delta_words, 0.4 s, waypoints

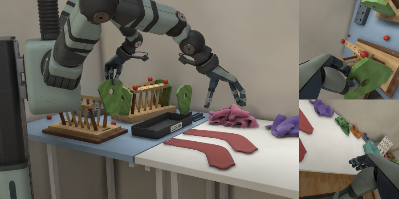R 198 279 1199, -1 100 0, 97 1 25, 81, tips 13 -10 103, 18 89 104, 3 90 105, -11 90 102. L -168 300 1753, -23 93 -30, 72 -5 -69, 6, tips 14 -26 105, 19 -44 106, 6 -44 105, -8 -36 47. Base. Camera 531, -1 21 98, 100 4 0

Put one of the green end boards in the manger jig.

R away 1 L left 20 down 48 near 4 ccw 8 tipleft 4 close 6t502488497i499507497m499505497r500500500 B500500500
